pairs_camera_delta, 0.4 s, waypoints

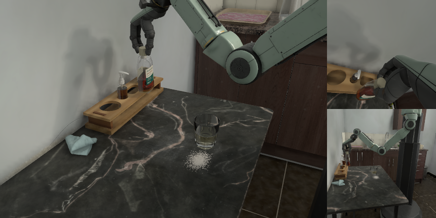R -71 -216 1052, 1 89 46, -65 -34 68, 26, tips 20 31 148, 31 76 150, 8 77 150, -13 52 68. Base. Camera 548, 0 -88 -47

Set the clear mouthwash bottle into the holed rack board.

position x=-48 y=-14 z=+36 rotation rx=+0.8 ry=+5.0 rz=+3.0 grip=-15 thumb thumb_x=+2 thumb_y=+24 thumb_z=-7 index index_x=-2 index_y=-11 index_z=-4 middle middle_x=-1 middle_y=-12 middle_z=-5 ring ring_x=+0 ring_y=+0 ring_z=+0 | base forward=+0 left=+0 turn_left=+0.0
